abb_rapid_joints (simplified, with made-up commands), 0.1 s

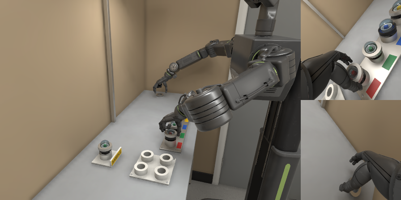R joints 69 79 -99 75 115 -25 -31, 495 -521 56, 0 1 -100, 98 18 0, 67, tips 12 0 104, 20 79 105, 5 79 105, -8 33 55, -18 33 50. L joints 74 45 -110 131 22 -63 80, 394 74 72, 0 0 -100, -89 45 0, 64, tips 13 -1 104, 20 -78 105, 5 -78 105, -9 -34 56, -18 -33 50. Torso joints 806. Base. Camera 376 892 547, 13 -92 -37, -99 -14 1
T_ROB_R: MoveAbsJ [68.6,78.6,-99.3,75.4,115.4,-25.1,-30.9], v10, fine, tool0;
T_ROB_R: g_MoveTo 66.7;
T_ROB_R: Set_thumb [12.5,-0.4,104.3];
T_ROB_R: Set_index [19.8,79.1,105.0];
T_ROB_R: Set_middle [5.5,78.6,105.3];
T_ROB_R: Set_ring [-7.9,33.4,55.3];
T_ROB_R: Set_little [-17.6,32.8,49.7];
T_ROB_L: MoveAbsJ [73.9,45.0,-110.3,130.5,21.8,-62.8,79.6], v10, fine, tool0;
T_ROB_L: g_MoveTo 64.2;
T_ROB_L: Set_thumb [13.0,-0.9,104.5];
T_ROB_L: Set_index [20.1,-77.6,105.5];
T_ROB_L: Set_middle [4.8,-77.8,105.2];
T_ROB_L: Set_ring [-8.7,-33.7,55.6];
T_ROB_L: Set_little [-18.1,-33.1,49.6];
Set_torso [805.9];
Set_base [0.0,0.0,0.0];

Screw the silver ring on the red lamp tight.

T_ROB_R: MoveAbsJ [64.9,74.3,-96.6,61.9,128.6,-28.1,-44.9], v600, fine, tool0;
T_ROB_R: Set_thumb [12.9,-0.8,104.3];
T_ROB_R: Set_index [19.8,78.4,105.0];
T_ROB_R: Set_middle [5.4,78.4,105.3];
T_ROB_R: Set_ring [-8.0,33.8,54.5];
T_ROB_R: Set_little [-17.9,33.2,49.3];
T_ROB_L: MoveAbsJ [73.9,45.1,-110.3,130.6,21.9,-62.8,79.5], v10, fine, tool0;
T_ROB_L: g_MoveTo 64.3;
T_ROB_L: Set_thumb [13.1,-0.8,104.5];
T_ROB_L: Set_index [20.0,-77.1,105.4];
T_ROB_L: Set_middle [4.6,-77.6,105.2];
T_ROB_L: Set_ring [-8.3,-33.4,55.2];
T_ROB_L: Set_little [-18.0,-33.1,49.6];
Set_base [0.0,0.1,0.0];
